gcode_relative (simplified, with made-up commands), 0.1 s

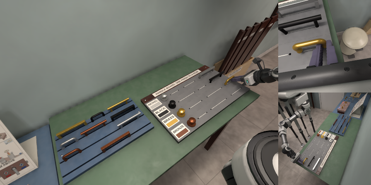R 560 -580 44, 76 -5 -65, -2 -100 5, 10. Base. Camera 310 203 613, 63 -32 -71, -53 -85 -8

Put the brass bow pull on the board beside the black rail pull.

G91 G1 X0.0 Y0.0 Z1.1 A0.0 B0.0 C0.0 S0.0
